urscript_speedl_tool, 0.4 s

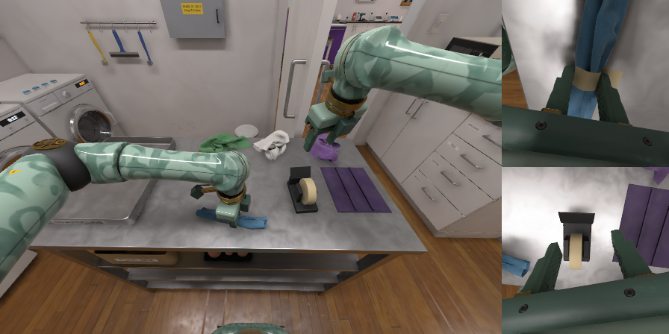R 182 270 360, -1 97 25, 94 -8 34, 60. L -47 462 243, 0 100 -1, 22 1 97, 28. Base. Head 0 45. Camera 477, 0 71 71, 100 0 0

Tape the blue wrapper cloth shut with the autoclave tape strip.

speedl(in_tool([0.000, 0.000, 0.000, 0.00, 0.00, 0.00]), a=5) # right
rq_move(117) # right
speedl(in_tool([0.002, 0.013, -0.015, 0.01, 0.00, 0.00]), a=5) # left
rq_move(199) # left
set_base([0.000, 0.000, 0.000])
set_head([0.00, 0.00])
